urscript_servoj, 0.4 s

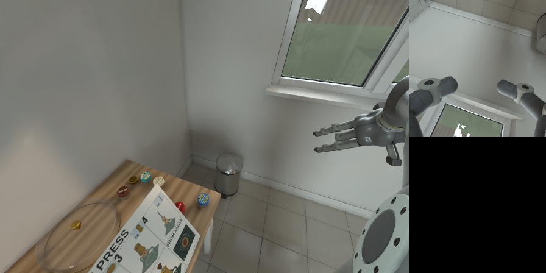R joints 53 -10 19 110 -6 48 -135, 525 -283 361, 53 -32 -79, 17 95 -27, 56, tips 0 -41 163, 30 125 157, 0 38 166, -30 125 157. Torso joints 623. Base. Camera 28 169 724, 77 12 -63, 15 -99 0
servoj([0.9212, -0.1699, 0.3234, 1.9243, -0.0989, 0.8323, -2.3483])
rq_move(161)
set_thumb([0.000, -0.041, 0.163])
set_index([0.030, 0.125, 0.157])
set_middle([0.000, 0.038, 0.166])
set_ring([-0.030, 0.125, 0.157])
set_torso([0.623])
set_base([0.000, 0.000, 0.0000])

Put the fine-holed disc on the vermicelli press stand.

servoj([0.9198, -0.1732, 0.3263, 1.9273, -0.1003, 0.8301, -2.3425])
set_thumb([0.000, -0.041, 0.164])
set_middle([0.000, 0.039, 0.166])
set_base([0.001, 0.000, 0.0304])
